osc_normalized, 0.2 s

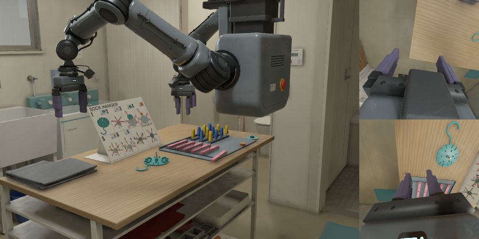R 364 -93 263, 0 0 -100, 97 25 0, 36. L 487 417 332, 0 0 -100, 0 -100 0, 94. Base. Camera -507 1210 542, 55 -81 -20, -83 -56 -1

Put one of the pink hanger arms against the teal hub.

[-0.040, -0.149, -0.125, 0.006, -0.001, -0.533, 0.23, 0.000, 0.000, 0.000, 0.000, 0.000, 0.000, -1.00, 0.000, 0.000, 0.000]
